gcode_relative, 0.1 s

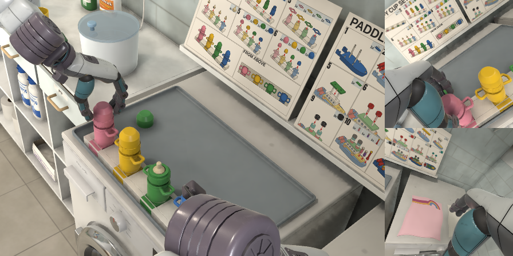R 770 -378 303, 1 0 -100, 100 0 1, 119, tips 21 -14 152, 30 130 154, 6 130 154. L 607 292 137, 3 -1 -100, -94 -34 -2, 47, tips 21 -23 153, 34 -91 155, 8 -91 154. Camera 531 -653 912, 23 71 -66, 96 -26 6

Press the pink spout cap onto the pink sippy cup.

T2 G91 G1 X0.0 Y0.0 Z0.0 A0.0 B0.0 C0.0 S63.2
T2 M100 (thumb) -0.1 1.4 0.0
T2 M100 (index) 0.8 -1.4 0.0
